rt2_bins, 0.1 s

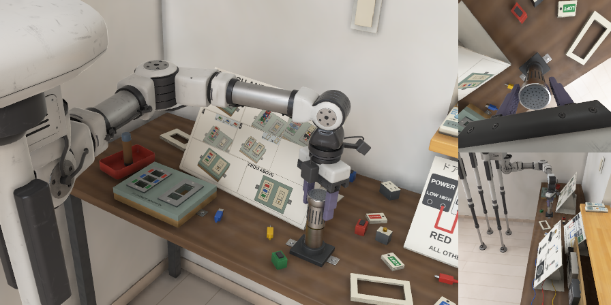R 692 -302 828, 0 0 -100, -46 -89 0, 58. Base. Camera -171 -617 1459, 74 46 -49, 54 -84 2

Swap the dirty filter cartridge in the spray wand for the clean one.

0 128 128 128 128 128 170 121 128 128 128
